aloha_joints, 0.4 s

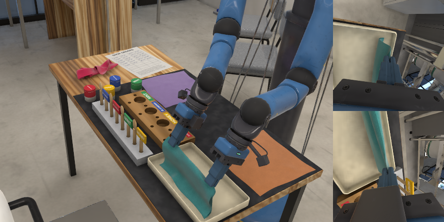R joints -42 36 55 -21 -68 -44, 610 158 105, 51 0 -86, 86 0 51, 2. L joints 17 13 90 9 -73 -108, 611 348 106, 51 1 -86, 86 0 51, 2. Torso joints 666. Base. Camera 1116 845 790, -47 -69 -56, -84 53 6
[0.304, 0.229, 1.569, 0.155, -1.281, -1.882, 0.02, -0.731, 0.621, 0.954, -0.375, -1.184, -0.765, 0.02, 0.666, 0.000, 0.000, 0.000]

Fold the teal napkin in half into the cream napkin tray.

[0.322, 0.172, 1.589, 0.173, -1.234, -1.907, 0.05, -0.756, 0.572, 0.980, -0.400, -1.167, -0.729, 0.04, 0.666, 0.000, 0.000, 0.000]
